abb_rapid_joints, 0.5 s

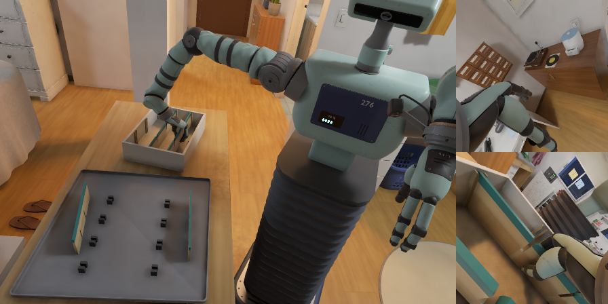R joints -13 99 -62 76 -45 79 -21, 31 -591 36, 1 5 -100, -35 94 5, 1, tips 13 31 104, 18 46 105, 3 45 105. L joints 110 61 -76 105 112 -98 100, 497 117 443, 0 0 -100, -100 0 0, 81, tips 13 10 103, 18 -89 104, 3 -90 105. Torso joints 329. Base. Camera 892 -13 749, -75 -30 -59, -45 88 12
T_ROB_R: MoveAbsJ [-13.0,99.5,-62.2,75.6,-45.0,78.7,-21.1], vmax, fine, tool0;
T_ROB_R: g_MoveTo 1.3;
T_ROB_R: Set_thumb [13.1,31.5,104.0];
T_ROB_R: Set_index [18.3,45.6,105.2];
T_ROB_R: Set_middle [3.0,45.0,104.7];
T_ROB_L: MoveAbsJ [109.6,60.8,-75.7,104.6,111.8,-98.2,99.6], vmax, fine, tool0;
T_ROB_L: g_MoveTo 80.6;
T_ROB_L: Set_thumb [12.7,10.3,103.3];
T_ROB_L: Set_index [17.8,-89.1,104.3];
T_ROB_L: Set_middle [3.5,-89.5,105.2];
Set_torso [329.2];
Set_base [0.0,0.0,0.0];

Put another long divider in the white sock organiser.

T_ROB_R: MoveAbsJ [-13.1,99.6,-62.1,75.8,-44.8,78.6,-21.0], vmax, fine, tool0;
T_ROB_R: g_MoveTo 18.7;
T_ROB_R: Set_thumb [13.0,22.5,104.1];
T_ROB_R: Set_index [18.4,55.7,105.3];
T_ROB_R: Set_middle [3.0,55.0,104.7];
